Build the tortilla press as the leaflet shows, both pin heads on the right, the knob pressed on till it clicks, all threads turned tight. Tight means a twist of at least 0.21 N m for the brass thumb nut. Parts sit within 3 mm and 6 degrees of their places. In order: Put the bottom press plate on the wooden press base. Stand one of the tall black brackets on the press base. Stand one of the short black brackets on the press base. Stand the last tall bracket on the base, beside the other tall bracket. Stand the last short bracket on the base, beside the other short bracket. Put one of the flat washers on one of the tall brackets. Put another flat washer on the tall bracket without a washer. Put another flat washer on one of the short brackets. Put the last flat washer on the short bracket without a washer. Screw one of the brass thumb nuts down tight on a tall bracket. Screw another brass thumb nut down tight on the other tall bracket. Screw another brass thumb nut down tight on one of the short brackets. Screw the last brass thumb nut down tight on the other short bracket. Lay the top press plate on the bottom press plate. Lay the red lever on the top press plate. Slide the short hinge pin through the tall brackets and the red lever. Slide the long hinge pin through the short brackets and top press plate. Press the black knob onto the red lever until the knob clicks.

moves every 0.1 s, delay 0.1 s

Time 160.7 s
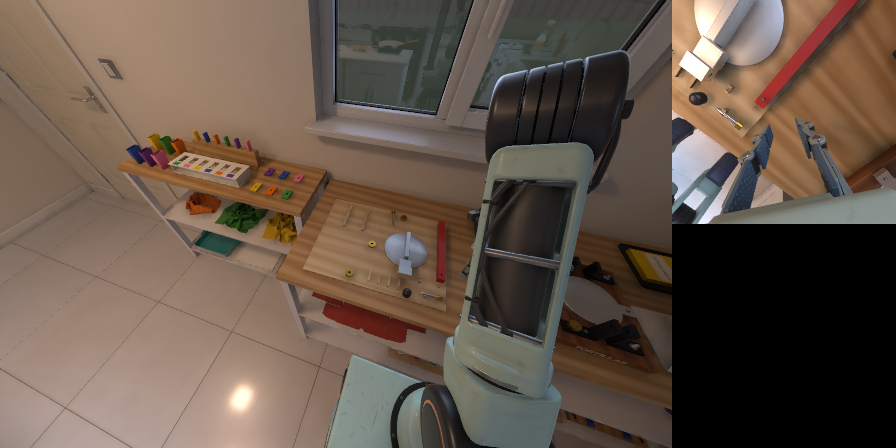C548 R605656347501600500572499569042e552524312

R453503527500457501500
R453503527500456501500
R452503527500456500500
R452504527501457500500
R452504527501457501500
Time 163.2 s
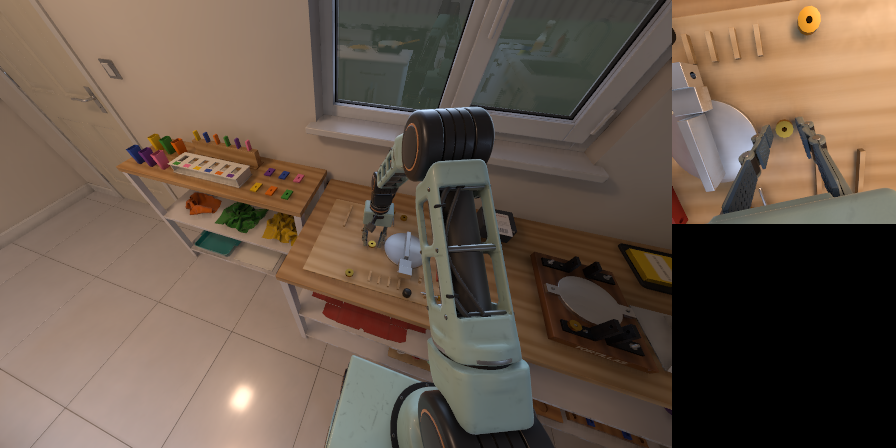C548 R538674386500600499402500518042e537540326

hold
R500500500
R500500500501500500478
hold
hold
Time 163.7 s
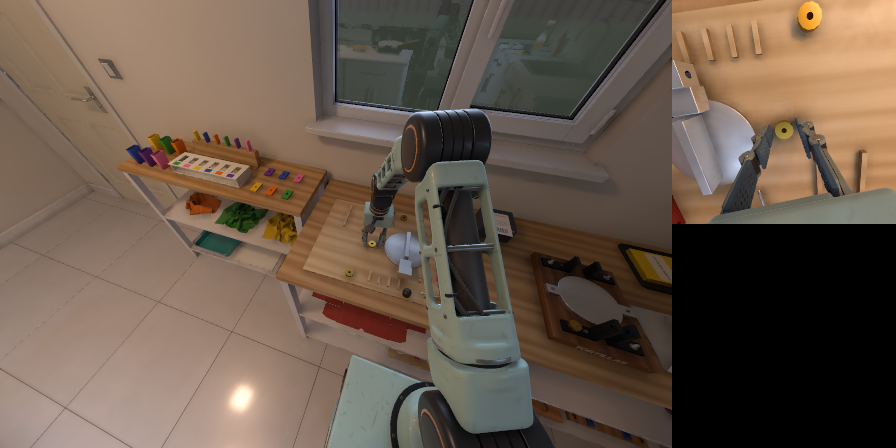C548 R538675386500600500402500518039e537540326

hold
hold
hold
hold
R500500500499500500491
hold
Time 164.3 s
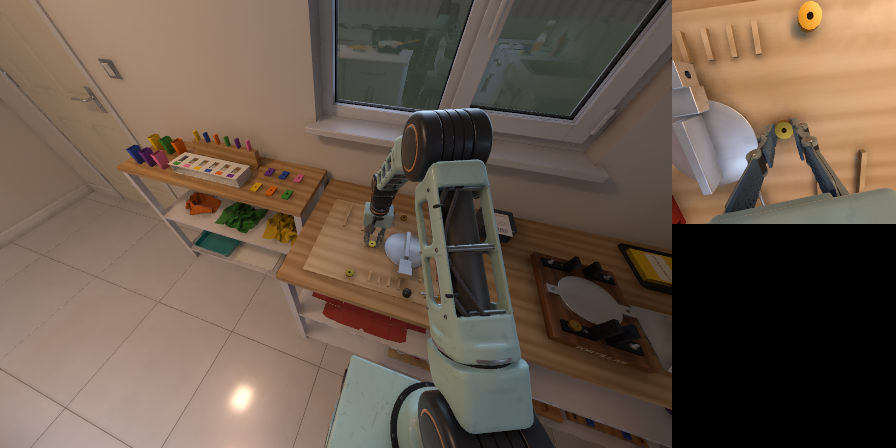C548 R538675386500600500402500518027e537540326

hold
hold
hold
R500491500
R502481499500497500500
R511473494501492500500
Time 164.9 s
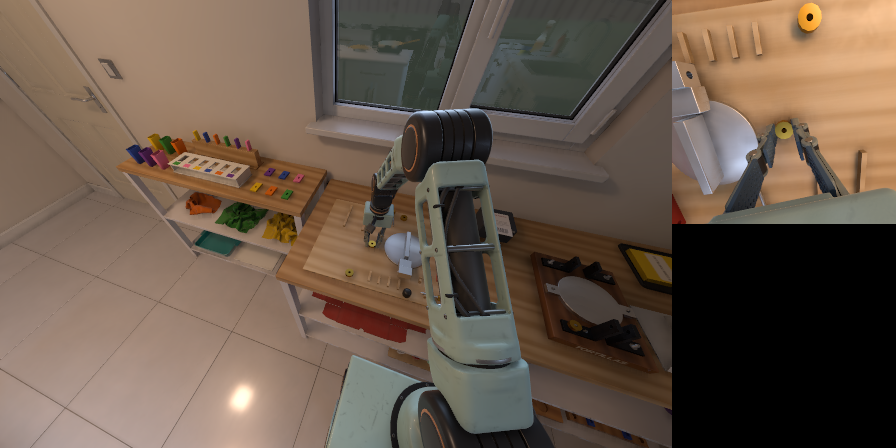C548 R538674386500600499402500518027e537539326

R523472487500489500500
R536477481500487500500
R545484476500486500500
R549490474499485500500
R549492474499485499500
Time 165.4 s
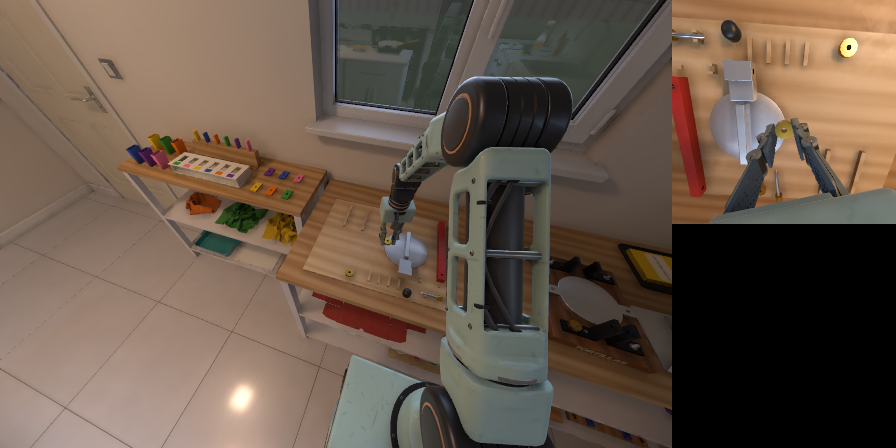C548 R553661378500600501400500497027e547527316

R549494474499485499500
R549493474500485500500
R550493474500485500500
R549494473499486500500
R549494473499485499500
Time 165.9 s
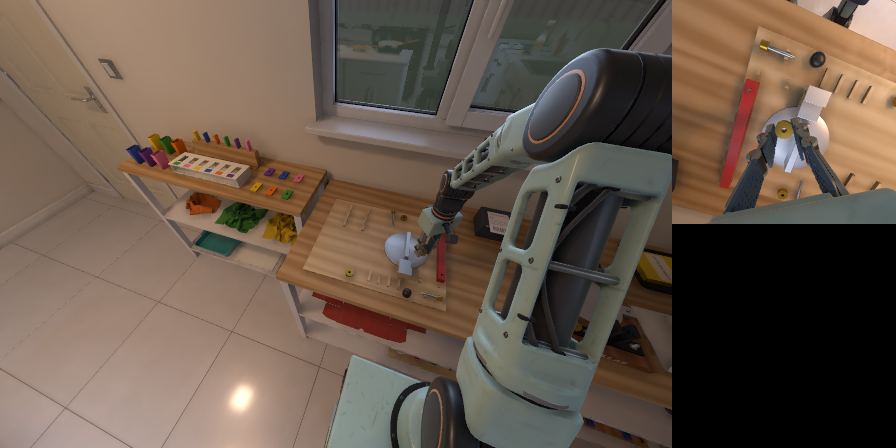C548 R579657363500600501405500469027e563521306

R549494474500485499500e522496482
R549494475500485500500e522497482
R549494474500486500500
R549494474500486499500
R549493473500485499500
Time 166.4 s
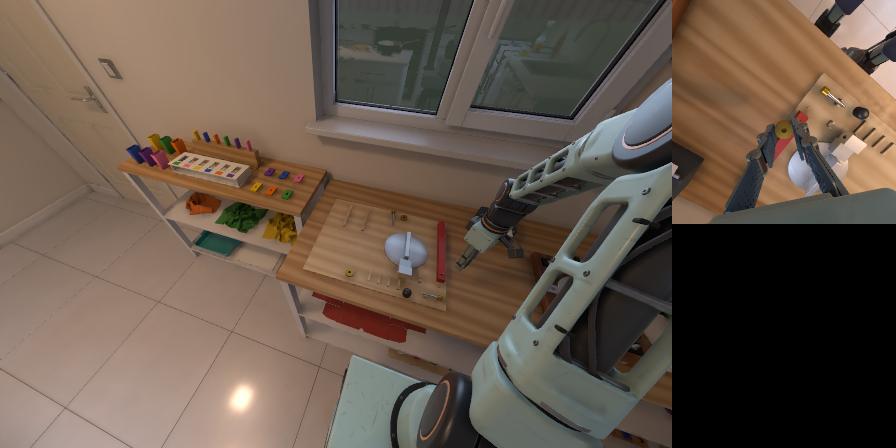C548 R606654348500600501417500444027e577519295

R549494473499485500500
R549494474499485500500
R549494474500485499500
R549493474500485499500
R549494474500485499500
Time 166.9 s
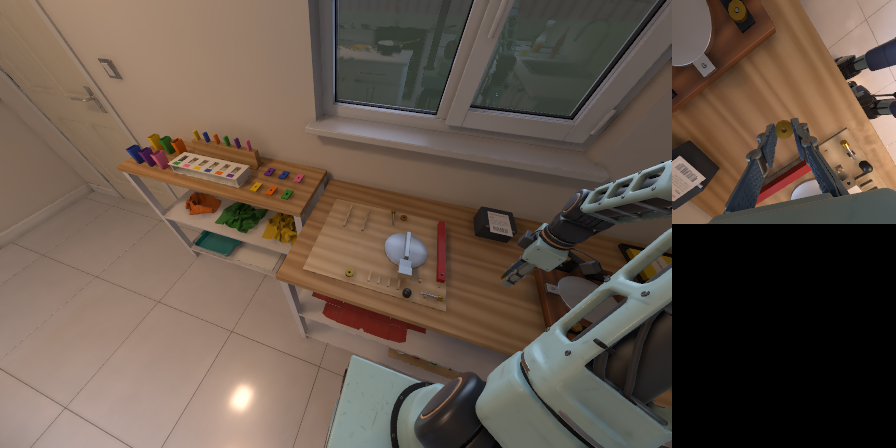C548 R633650333500600500437500423027e590521284

R549494474500485500500
R548494474500486500500
R549494473500486499500
R549494474500485499500
R549494474500485499500
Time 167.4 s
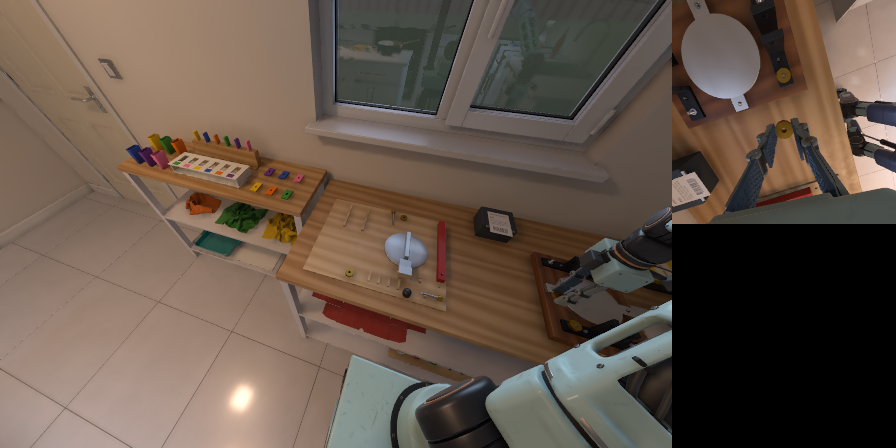C548 R660647318500600500460500408027e602527274

R549494474500485499500
R548494474500486500500
R550494473500485500500
R549497474500485499500
R549500475500486499500
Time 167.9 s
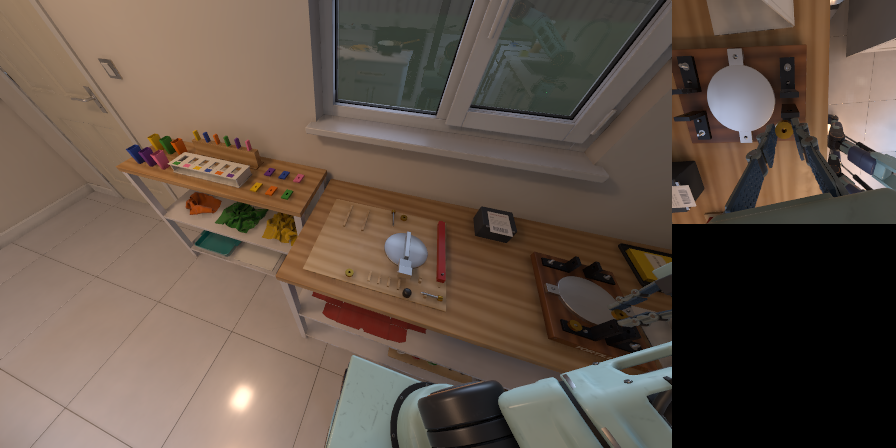C548 R684644305499600500485500401027e615539266

R546504476500486499500
R533515482500488499500
R519523490500491499500
R508523497500495498500
R503518500
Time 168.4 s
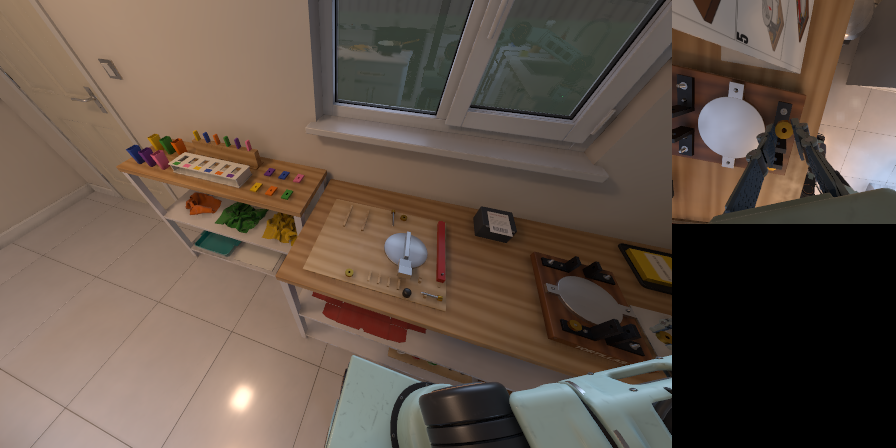C548 R706649293498600501512501401027e626560264

R500513500
R500509501500500500500
R500505501
hold
hold
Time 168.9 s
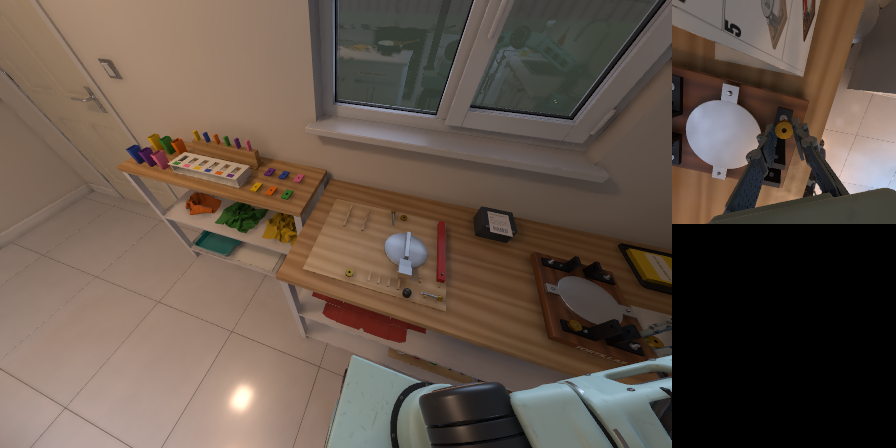C548 R707656293500600500513500401027e627563264

hold
R500506500500498500500
R500514500500497500500
R500516501500497500500
R500514501499497500500
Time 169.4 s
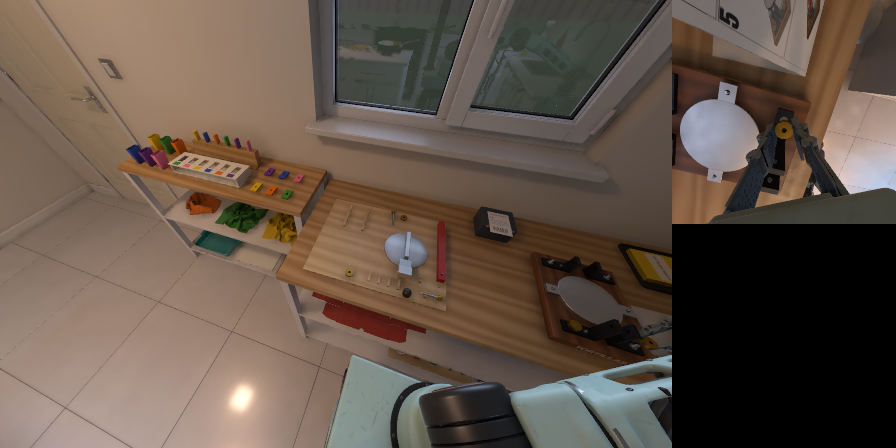C548 R707660293500600500516500401027e628565265

R500511500
R500510500500499500500
R500508499
R500507500
hold
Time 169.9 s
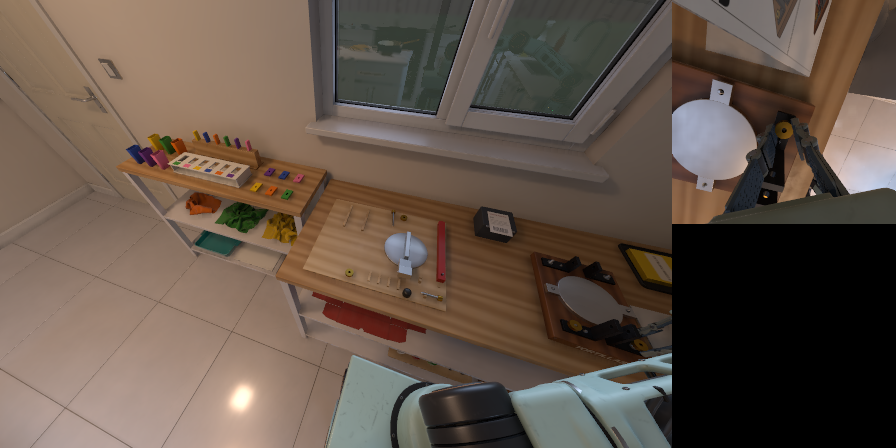C548 R707666293500600500519500402027e629569265

hold
R500500500500523500500
R500500500500546500500
R500500500500554500500
R500500500500556500500
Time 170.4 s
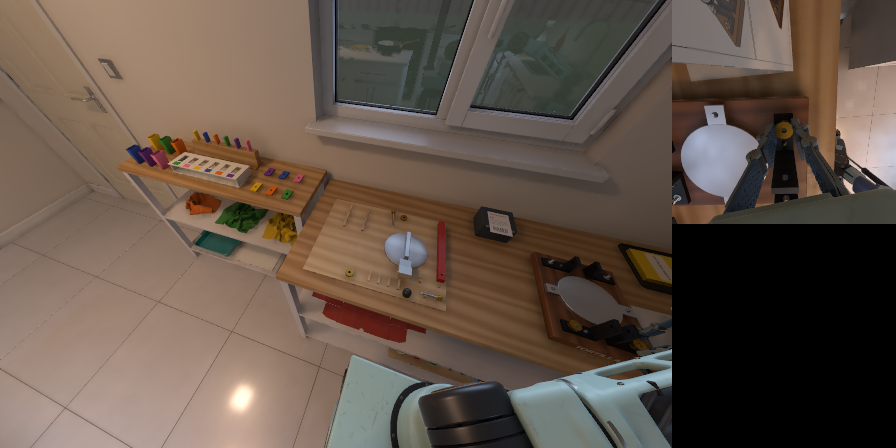C548 R707666293500600500475500403027e628569266

R500500500500555500500
R500500500500555500500
R500500500500555500500
R500500500500556500500
R500500500500555500500
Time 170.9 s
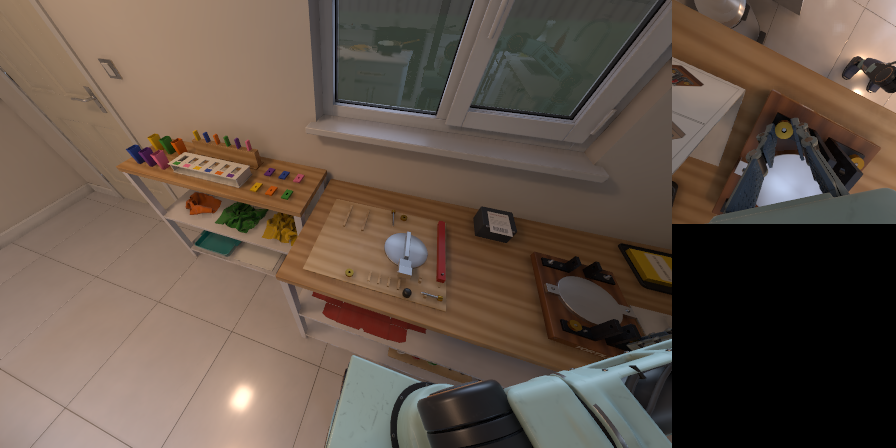C548 R707666293500600500404500474027e627568270

R500500500500555500500
R500500500500555500500
R501500500500555501500
R501500500500555501500
R501500500500554500500
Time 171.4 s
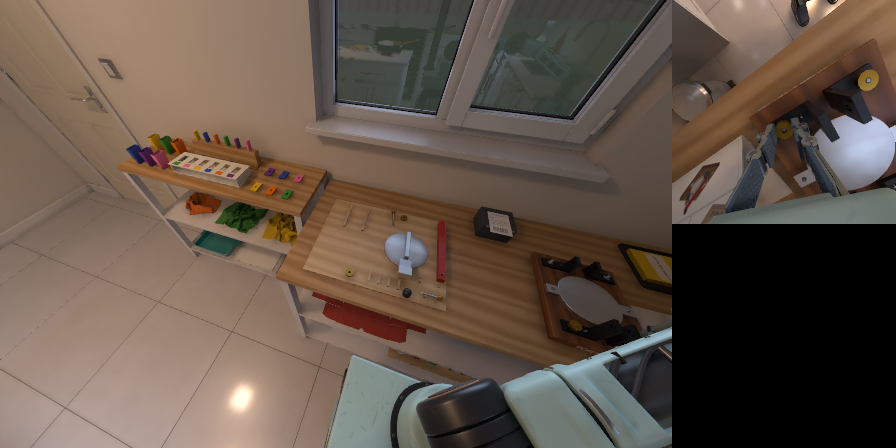C548 R707666293499600500429499570027e627568274

R500500500500555500500
R501500500500555500500
R501500499500555500500
R501500499500555500500
R500500499499555500500
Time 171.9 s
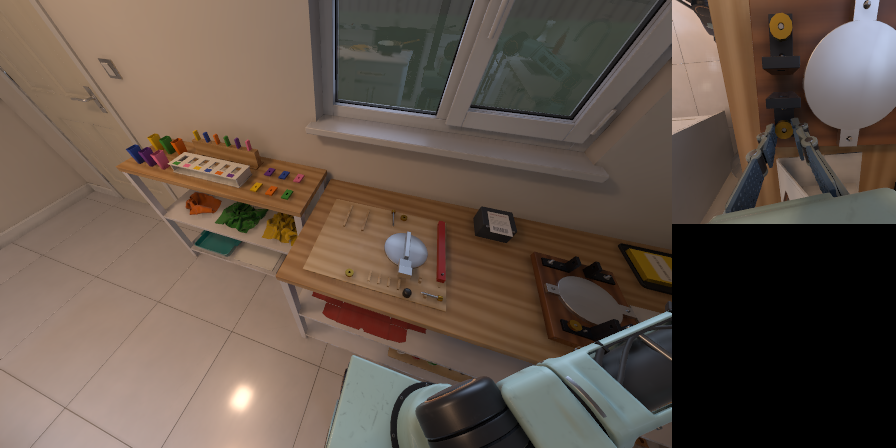C548 R707666293499600500524500597027e626568278

R500500499499556500500
R500500499500556500500
R500500499500555500500
R500500499499555500500
R500500499499555500500
